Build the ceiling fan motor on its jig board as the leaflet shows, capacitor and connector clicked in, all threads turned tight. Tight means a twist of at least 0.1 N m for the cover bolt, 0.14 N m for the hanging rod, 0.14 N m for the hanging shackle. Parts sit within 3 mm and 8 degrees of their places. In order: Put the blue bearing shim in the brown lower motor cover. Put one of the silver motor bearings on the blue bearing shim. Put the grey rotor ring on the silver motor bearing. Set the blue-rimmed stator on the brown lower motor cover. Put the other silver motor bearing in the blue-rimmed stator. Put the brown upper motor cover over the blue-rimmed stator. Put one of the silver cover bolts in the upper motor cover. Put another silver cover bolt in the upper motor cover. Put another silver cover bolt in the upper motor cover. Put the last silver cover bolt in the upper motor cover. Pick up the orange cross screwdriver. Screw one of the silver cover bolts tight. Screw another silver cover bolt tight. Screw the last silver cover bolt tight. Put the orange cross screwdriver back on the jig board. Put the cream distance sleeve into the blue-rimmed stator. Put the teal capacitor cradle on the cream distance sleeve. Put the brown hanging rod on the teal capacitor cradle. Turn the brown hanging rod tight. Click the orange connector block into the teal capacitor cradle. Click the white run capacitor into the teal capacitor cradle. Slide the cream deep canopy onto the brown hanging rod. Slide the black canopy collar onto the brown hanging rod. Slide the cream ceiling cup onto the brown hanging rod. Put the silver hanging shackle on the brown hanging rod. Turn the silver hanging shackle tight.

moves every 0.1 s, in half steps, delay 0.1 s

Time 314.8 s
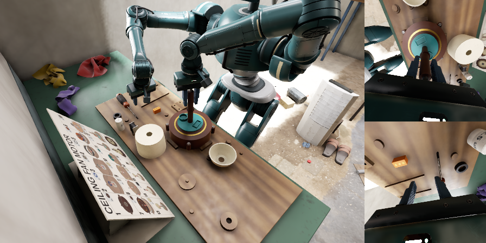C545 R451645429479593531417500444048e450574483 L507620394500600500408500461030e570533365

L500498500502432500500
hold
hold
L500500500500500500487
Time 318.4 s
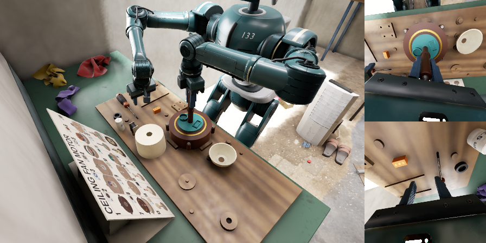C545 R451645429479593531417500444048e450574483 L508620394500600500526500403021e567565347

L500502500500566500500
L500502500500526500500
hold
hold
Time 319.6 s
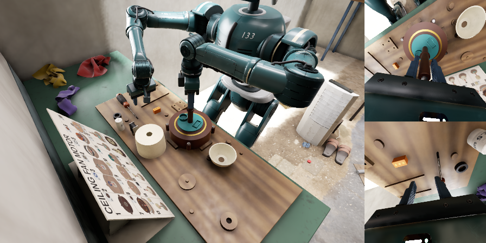C545 R451645429479593531417500444048e450574483 L508620394500600500507500400030e566567347

L500500500502392500500
L500500500502388500500
L500500500502390500500
L500498500502390500500e504478506
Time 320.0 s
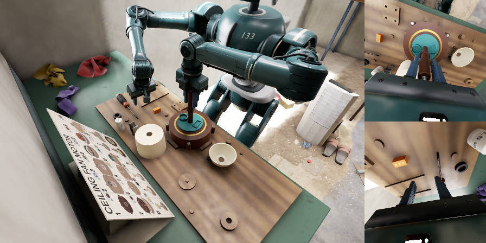C545 R451645429479593531417500444048e450574483 L508620394500600500576500435030e567563348

L500500500502390498500
L500500500500390500500
L500500500500392500500e502478508
L500498500502392500500
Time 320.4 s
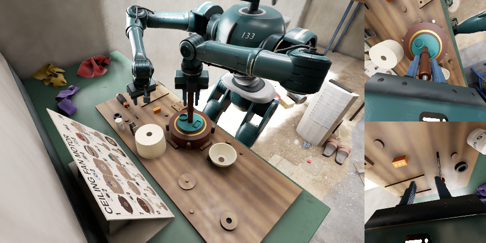C545 R451645429479593531417500444048e450574483 L508620394500600500600500508030e568559349

L500500500502390500500
L500500500502390500500e502474512
L498500502500392500500
L500500502500392500500
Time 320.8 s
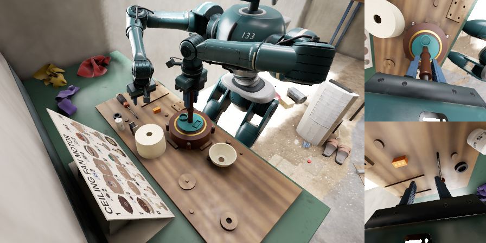C545 R451646429479593531417500444048e450574483 L508620394500600500564500577030e569554350

L500500500502390500500
L500498500502390500500e504472514
L500498500502392498500
L500500500502390498500
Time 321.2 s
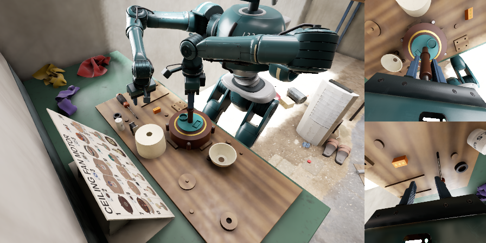C545 R451645429479593531417500444048e450574483 L508620394500600500490500600030e569549353

L498500500502390500500e502468520
L500500500500390500500
L500500500500398500500
L500510500500434500500
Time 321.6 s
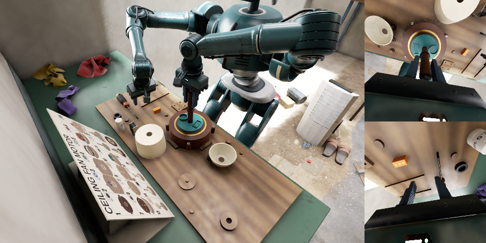C545 R451645429479593531417500444048e450574483 L508620394500600500422500563030e570543357

L500520500
L500526500500496500500
L500526500
L500524500
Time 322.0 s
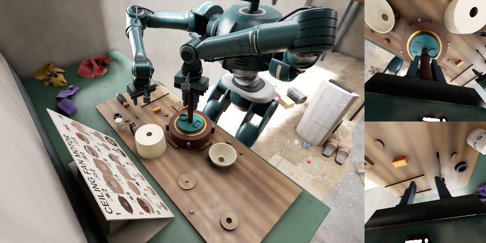C545 R451645429479593531417500444048e450574483 L507624394499600500411500546030e569542358

L502528500500502498470
L502530498
hold
hold
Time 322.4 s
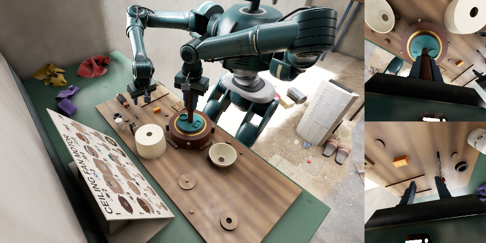C545 R452645429479593531417500444048e450574483 L508624394500600499412500547022e568542358

L500530500502500500500
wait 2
L500530500502546500500
L500530500502592500500
L500530500502616500500e496538476
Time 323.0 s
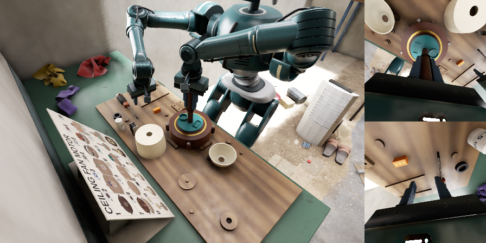C545 R452645429479593531417500444048e450574483 L507624395500600499417501555022e568543358

L502530500500612500500
L502530500500592500500
L500530498502568500500
L500530498502558500500
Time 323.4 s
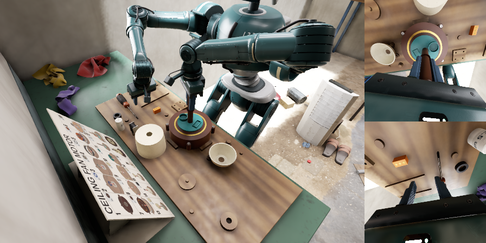C545 R452645429479593531417500444048e450574483 L507624395500600499477501597021e568548354

L500530498500554500500
L502530498500554500500
L502530498500554500500
L502530498500554500500
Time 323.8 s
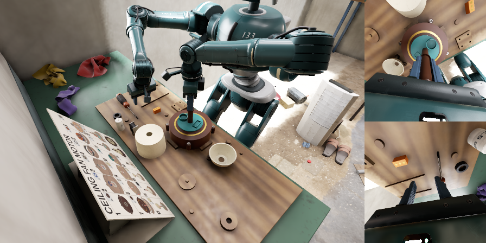C545 R452645429479593531417500444048e450574483 L507624395500600500515500599021e568551353

L500530498500554500500e496518494
L500530498500554500500
L500530498500554500500
L502530498500554500500
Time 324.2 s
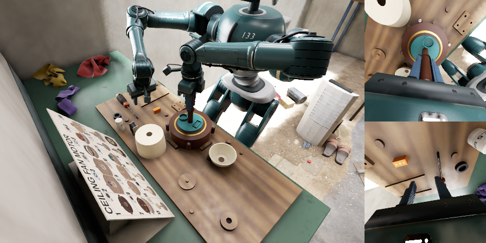C545 R452645429479593531417500444048e450574483 L507624395500600500551500586021e568553352

L502530496500554500500
L500530496500554500500
L500530496500552500500
L500530498498554500500
